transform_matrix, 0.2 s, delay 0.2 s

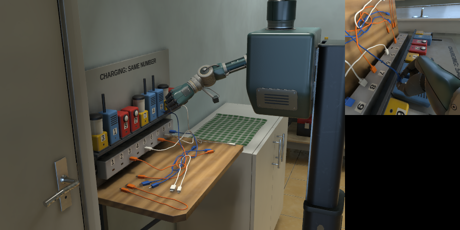R 557 -294 182, 76 1 -65, -1 100 0, 1, tips 16 35 124, 17 57 125, 7 45 63, -10 43 56, -22 42 50. Base. Camera -146 1043 625, 43 -85 -29, -90 -44 -3
matrix: -0.652 -0.011 0.758 0.557 -0.009 1.000 0.007 -0.294 -0.758 -0.003 -0.652 0.182; gripper: 0.001; thumb: 0.016 0.035 0.124; index: 0.017 0.057 0.125; middle: 0.007 0.045 0.063; ring: -0.010 0.043 0.056; little: -0.022 0.042 0.050
base: 0.000 0.000 0.000

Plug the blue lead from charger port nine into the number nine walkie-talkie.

matrix: -0.646 -0.002 0.763 0.560 -0.005 1.000 -0.002 -0.295 -0.763 -0.005 -0.646 0.181; gripper: 0.000; thumb: 0.017 0.054 0.117; index: 0.019 0.039 0.118; little: -0.021 0.042 0.051
